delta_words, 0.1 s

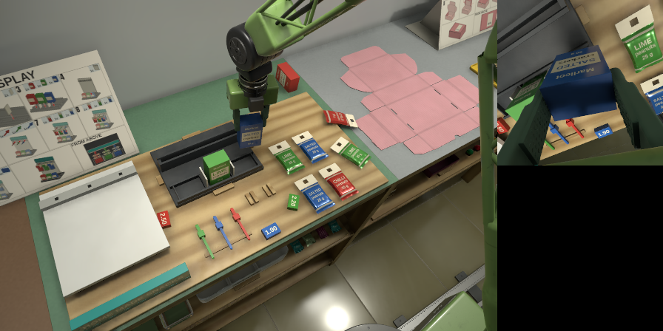R 34 636 572, 0 100 0, 97 0 24, 59. Base. Camera 806, 4 82 57, 100 -5 0

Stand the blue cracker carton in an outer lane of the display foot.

R left 8 down 1 near 20 ccw 10 close 6 B500500500
